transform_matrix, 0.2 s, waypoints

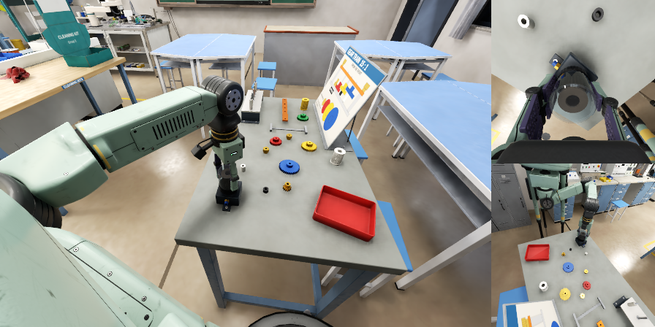R 530 300 84, 0 0 -100, -44 -90 0, 54. Base. Camera 227 46 493, 63 40 -67, 54 -84 0
matrix: 0.900 -0.435 -0.001 0.530 -0.435 -0.900 -0.001 0.300 -0.001 0.001 -1.000 0.084; gripper: 0.054
base: 0.000 0.000 0.000

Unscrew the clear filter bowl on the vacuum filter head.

matrix: 0.872 -0.490 -0.001 0.530 -0.490 -0.872 -0.001 0.301 -0.001 0.001 -1.000 0.085; gripper: 0.066
